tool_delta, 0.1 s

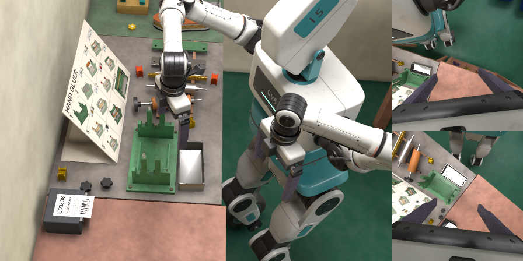R -1 1285 1001, 0 100 0, 44 0 -90, 128. L 260 1211 801, 0 100 0, 44 0 -90, 128. Base. Camera 1616, 4 79 61, 100 -5 0

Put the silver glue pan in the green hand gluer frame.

R500500500 L500500500 B502500485
